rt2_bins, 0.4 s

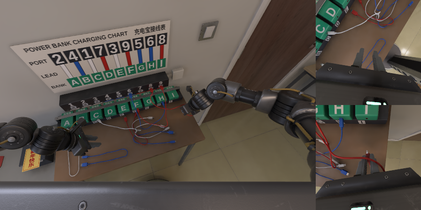R 552 -155 76, 31 21 -93, 55 -83 0, 11. L 345 283 137, 29 -37 -88, -79 -62 0, 27. Base. Head 0 56. Camera 121 -1 770, 56 0 -83, 0 -100 0

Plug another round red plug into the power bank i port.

0 171 152 117 128 129 85 255 128 128 128 128 128 128 193 128 128 128 128 128
